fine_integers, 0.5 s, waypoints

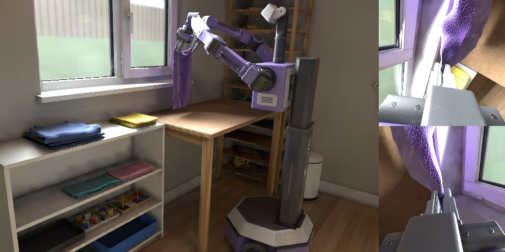R 663 -97 1215, 53 0 -85, 85 0 53, 11. L 662 98 1216, 53 0 -85, -85 0 -53, 6. Base. Camera -414 1765 1243, 49 -84 -25, -86 -51 3
66266,-9746,121523,19035,19060,5499,1081,66225,9757,121602,-19012,19057,-5460,612,0,0,0

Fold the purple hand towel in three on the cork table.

66257,-9745,121538,19088,19073,5432,653,66227,9737,121605,-19054,19079,-5384,570,17,0,7
